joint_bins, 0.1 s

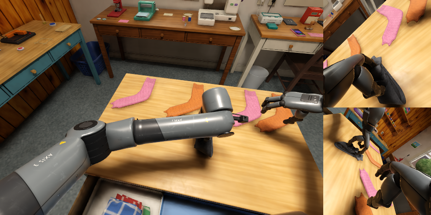R joints -6 33 43 117 77 -98 -55, 424 -477 236, 25 1 -97, 66 73 18, 66, tips 17 6 123, 27 88 125, 6 88 125, -13 41 67. L joints 63 0 -72 85 43 -89 71, 425 -227 149, -32 12 -94, -88 34 34, 42, tips 17 -17 123, 26 -76 124, 6 -76 124, -13 -40 67. Torso joints 591. Base. Head -7 49. Camera 128 -10 678, 65 -8 -75, -12 -99 0

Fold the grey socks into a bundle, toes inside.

128 128 128 128 128 128 128 175 128 128 128 128 128 128 128 128 128 128 128 128 129 128 129 128 129 127 128 112 128 128 128 128 128 128 128 128 128 128 128 128 128 128 128 128 128 128
